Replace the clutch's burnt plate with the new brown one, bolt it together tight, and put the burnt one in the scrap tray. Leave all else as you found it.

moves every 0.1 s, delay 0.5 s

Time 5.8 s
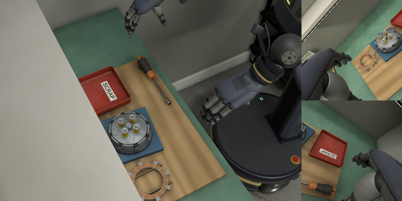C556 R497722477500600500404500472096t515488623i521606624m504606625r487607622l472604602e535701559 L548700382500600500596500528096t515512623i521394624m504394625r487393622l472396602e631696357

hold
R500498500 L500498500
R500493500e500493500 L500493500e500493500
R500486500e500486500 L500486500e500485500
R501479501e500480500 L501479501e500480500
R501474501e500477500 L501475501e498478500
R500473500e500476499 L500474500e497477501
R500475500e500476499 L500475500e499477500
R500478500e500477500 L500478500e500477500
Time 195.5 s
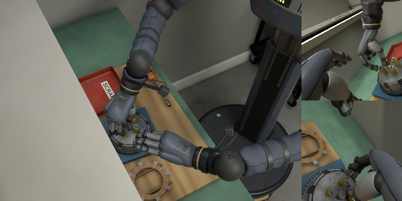C556 R480752397501600500431500427016t516531624i524562625m507562625r490540565l479539559e510719493 L504734371444579526571562467096t515512623i521394624m504394625r487393622l472396602e621711373

R501501501501490500500t500504500m499500500
R500502501501466500500t501502499m499498499e484503532
R500502501501449500500t501506498i499498499m500497498r500501498l500501499
R500502501501440500500t500506498r500500497l500500498
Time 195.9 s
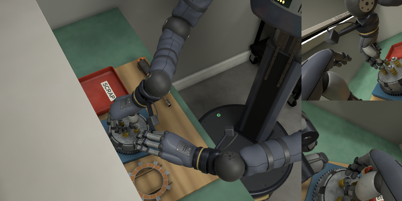C556 R479752397500600498400500503014t515532624i524560626m507561625r490540566l479539559e522724473 L504734371444579526571562467096t515512623i521394624m504394625r487393622l472396602e621711373

R501502501500438499500t499508498i499496499m500496499l501500497e467484549
R501502501500440499500t499509498i499496499m500495499r500500497l501500497
R500502501500442500500t499510497i499495498m500494498r500500497
R500502501500444500500t500511497i499494498r500500497l500500498
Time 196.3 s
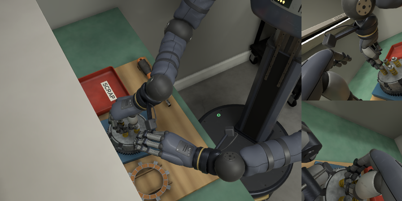C556 R480752397500600499400500496008t515535624i524557626m506559625r490540566l479539559e522724475 L504734371444578526571562467096t515512623i521394624m504394625r487393622l472396602e621711373

R500502501500446499500t500512496m499493497r500500497l500500498
R500502500500448499500
R499502500500449499500t500513496i499494498m499492497r500501498l500501498
R499502500500448500500
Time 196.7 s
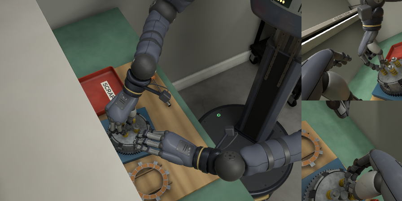C556 R480752397500600500438500422006t517536624i523556626m506558625r490540563l479539557e509719494 L504734371444579526571562467096t515512623i521394624m504394625r487393622l472396602e621711373

R499503500499445500500
R499503500500442499500t498511496i499495498r499501499l500501499
R499502500500448499500t499505498i499498499m500497498r500500499
R499502500500461500500t500499500i500501500m500501500r500500501l500500501
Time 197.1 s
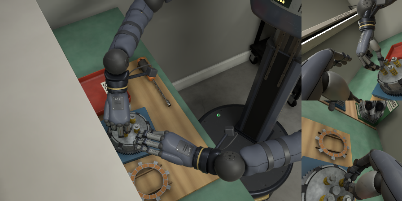C556 R480752397500600501511501401005t517537624i523554625m506558625r491540559l479539554e498708495 L504734371444579526571562467096t515512623i521394624m504394625r487393622l472396602e621711373

R500501500500485500500t500498500i500502500m500502500r500499501l500499501
R500499500500509500500t499497500i500503500m500504500
R500500500499533500500t499496500i500505500m500505500
R499500500499550500500
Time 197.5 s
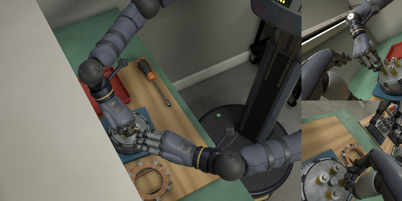C556 R480752397500600500578500437004t518537624i523554625m506558626r490541558l479540553e496700477 L504734371444579526571562467096t515512623i521394624m504394625r487393622l472396602e621711373

R500499501500558500500t500497500
R502499500499558500500t500499500e512527547
R502499499499557500500e528538530
R501500499499557500500t499500500i500502500r500500502l501500502e533537516
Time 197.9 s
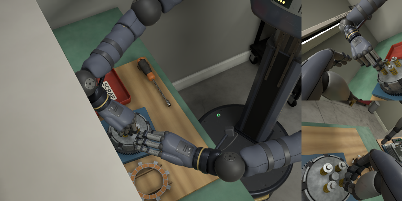C556 R480752397500600501591500459008t518535624i523556625m506560626r490540558l478540553e496697469 L504735371444578526571562467096t515512623i521394624m504394625r487393622l472396602e621711373

R500500500500557500500t498500500l501499504
R500500500500557500500i500502500r500501504e530525494
R500500500500558500500m501499500r500500504l500499504
R501501499500560500500r500500504l500500502
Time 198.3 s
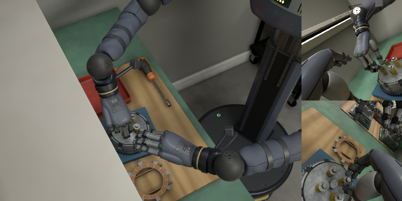C556 R480752397499600501536501407015t517531624i523560625m506563626r490540558l478540553e498707491 L504734371444579526571562467096t515512623i521394624m504394625r487393622l472396602e621711373

R501500499501561500500r500500502l500500502
R502501499502561500500r500500502e525504451
R502501499502556500500t499504501i500497501m500494500e509492455
R501502499501544500500
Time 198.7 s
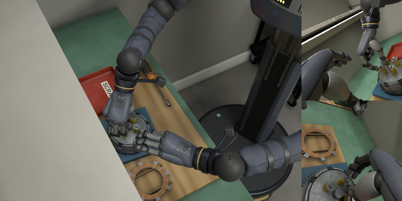C556 R480751397500600500456500410016t516531624i523562625m506563626r490540561l479539556e511720494 L504734371444579526571562467096t515512623i521394624m504394625r487393622l472396602e621711373

R500503500501526500500t500505500i500495500m500495499
R501502501501500500500i500498499
R501502500501475500500t502509497i500496498m499495498r500500499l500500499e488503523
R500502500501455500500t501509497r500500497l501500498
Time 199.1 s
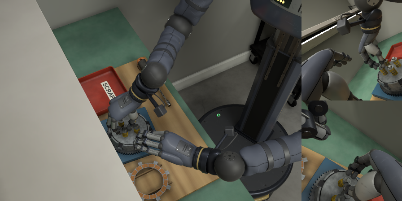C556 R480752397501600499403500477016t516531624i523562625m507563626r490540565l479539559e524727478 L504734371444579526571562467096t515512623i521394624m504394625r487393622l472396602e621711373

R500502500501443499500t501510497i500497500m499494498l501500497
R500502500501438499500t500511497i499498500r500500497
R500502500500438500500t500512496i499497499m500494497r500500497l500500497e466481544
R501502500500441500500t499513496i499497499m500493497r500500497
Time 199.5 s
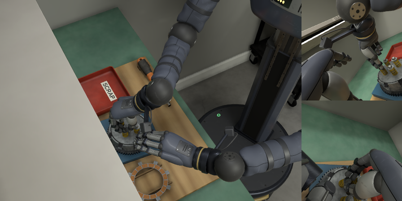C556 R480752397500600499401500514009t515534625i523558625m507559626r490540566l479539559e526725469 L504734371444578526571562467096t515512623i521394624m504394625r487393622l472396602e621711373

R501502500500444499500t499514495i499496498r500500497l500501498
R500502500500446499500i499495498m500492496r500501497l501501498
R501502500500447499500
R501502500500446499500l500501498e475470485
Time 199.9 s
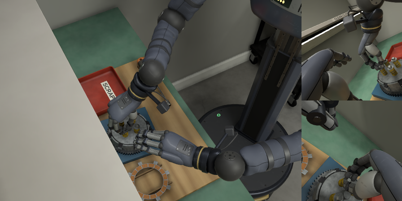C556 R480752397500600500417500444005t517536624i523556625m506557625r490540563l479539557e516724487 L504734371444579526571562467096t515512623i521394624m504394625r487393622l472396602e621712373

R500503500500445499500r499501498e478470473
R500503500500444500500
R500503500500441500500
R500502500500445499500r500502499l500501499
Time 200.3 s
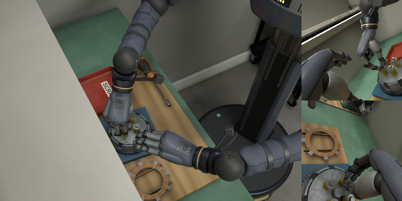C556 R480752397500600501485501401005t517537624i523556624m505557625r491540559l479540554e503713496 L504734371444579526571562467096t515512623i521394624m504394625r487393622l472396602e621711373

R500502500500457499500
R500502500500473499500
R501502501500488500500
R501502501500496500500
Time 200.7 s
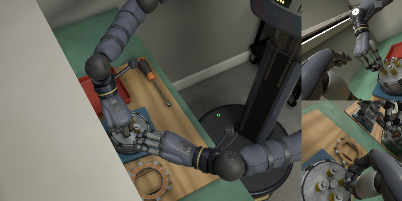C556 R480752397499600501559501419005t517537624i523556624m506557625r490541557l479541552e495702485 L504734371444579526571562467096t515512623i521394624m504394625r487393622l472396602e621712373

hold
hold
R500501500t499506498i500497499m500496498
R500501500500502500500t500501500i500501500m500500501
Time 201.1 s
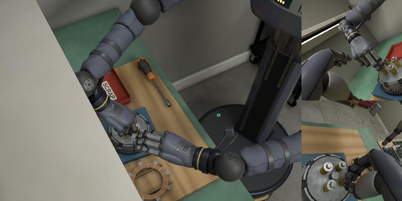C556 R480752397500600500595500468005t517537624i523556624m506557625r490543556l478542551e496694466 L504734371444579526571562467096t515512623i521394624m504394625r487393622l472396602e621712373

R501500500500511500500t500498500i500502500m500502500
R500499500500524500500t500497500i500503500m500503500
R500500501500540500500t500497500i500504500m500504500
R500500501500553500500i500502500m500503500e496519558
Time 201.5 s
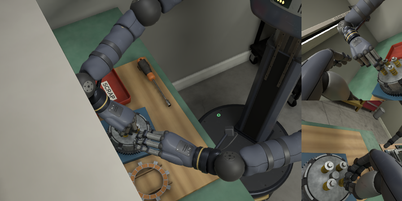C556 R480752397500600500596500471005t517537624i523556624m506557625r490543556l478542551e496694465 L504734371444579526571562467096t515512623i521394624m504394625r487393622l472396602e621712373

R501499501499556500500
R502498500499554500500t500499500e510522544
R502499499499553500500i500501501m500501500r500498502l500499502e526536527
R501500499499553500500t499499500i500502501r500499504l501497503e531537515
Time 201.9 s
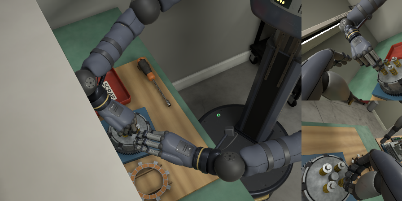C556 R480752397500600501589501455009t517534624i523558624m506559626r490543556l478542551e495697471 L504734371444578526571562467096t515512623i521394624m504394625r487393622l472396602e621712373

R500500499499555500500t499499500r500497504l501498505
R500500500500556500500r500499506l500499503
R500500500500558500500t499499500m501500500r500500504l500500502
R500500499500560500500i500501500r500500504l500500502
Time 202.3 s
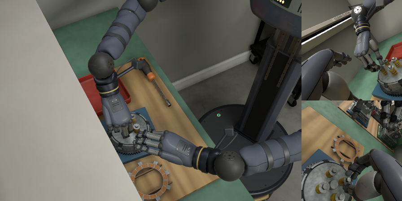C556 R480751397499600501533501406013t517533624i523560624m506562626r490543556l478542551e496705492 L504734371444579526571562467096t515512623i521394624m504394625r487393622l472396602e621712373

R500500499501561501500
R501501499502561500500r500500502l500500502
R502501499501557500500t500504500i500495500m500494500r500500502l501500502e523500449
R502502499501545500500
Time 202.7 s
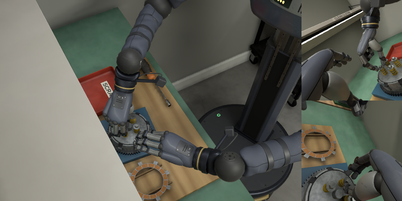C556 R480751397501600500456500410015t516532624i523562625m506563626r490540561l479539555e508718496 L504734371444579526571562467096t515512623i521394624m504394625r487393622l472396602e621711373

R501503500502525501500t500504500i500495500m500494500
R501502501502499500500t500504500i500497500m500499499l500500501
R501502501501475499500t500504499i500498499m499496498r500500499
R501503501501455499500t500506498i500498499m499495498r500500497l500500498
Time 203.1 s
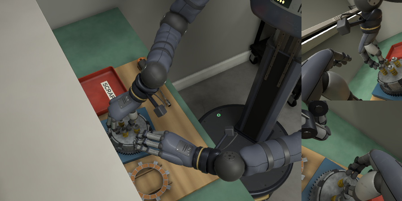C556 R479751397501600499403500477016t515531624i523563625m507563626r490540565l478539558e521725479 L504734371444579526571562467096t515512623i521394624m504394625r487393622l472396602e621711373

R500502500501443500500t499507498i500497499m500494498e472497551
R501502501501438500500t499507498m500494498r500500497
R501502501500439500500t499508498r500500497l500500498
R501502500500441499500t499509497i499498499m500493497l501500498
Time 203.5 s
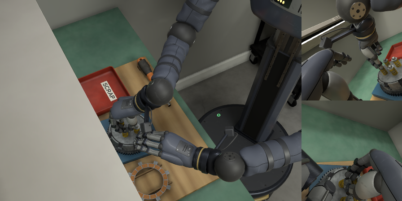C556 R479752397499600499401499514009t515534625i523557626m507558626r490540566l479539559e525724470 L504734371444579526571562467096t515512623i521394624m504394625r487393622l472396602e621711373

R500502500500443499500t499510497i499497499m500492497r500500497l501501498
R500502500500446500500t499511497i499496499l501501498
R501502500500447500500t499512496r500501497l500500498
R501503500500447499500t499514495i499495498m499491496l500500498e475469485
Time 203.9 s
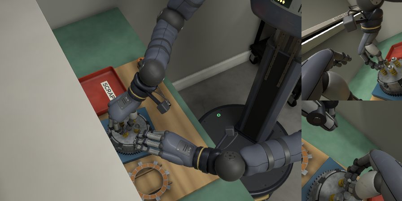C556 R480752397500600500418500443005t517536624i524555625m506558626r490540563l479539557e515723488 L504734371444578526571562467096t515512623i521394624m504394625r487393622l472396602e621712373

R500503501500447499500t499513496r499501498l500501498
R499503501500445499500t499512496i499497499r499501498
R500503500500442500500l500501499
R500502500500445500500i499495498r500501499l500501499
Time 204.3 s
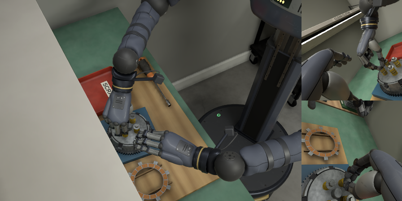C556 R480752397500600500485500401005t517536624i523555625m507557626r490540560l479540555e503713497 L504734371444579526571562467096t515512623i521394624m504394625r487393622l472396602e621712373

R500502500500456499500t497511497m500492497r500501499l500501499
R499501500500476499500t498506498i500498499m500496498
R499500500500502500500t500501500i499500500m500499500r500499500l500499501
R500500500500526500500t500499500i500501500m500501500l500499501e494511532
